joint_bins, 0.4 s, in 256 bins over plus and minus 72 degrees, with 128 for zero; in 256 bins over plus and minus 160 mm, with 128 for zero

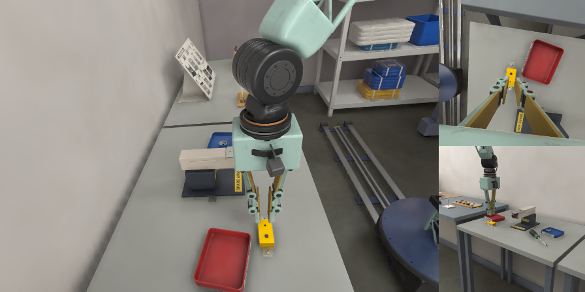R joints -22 51 87 0 41 -68, 849 331 99, 1 0 -100, 100 0 1, 19. Torso joints 156. Camera 882 706 570, 11 -80 -58, -99 -6 -11

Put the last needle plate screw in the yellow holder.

137 122 129 128 133 119 27 128
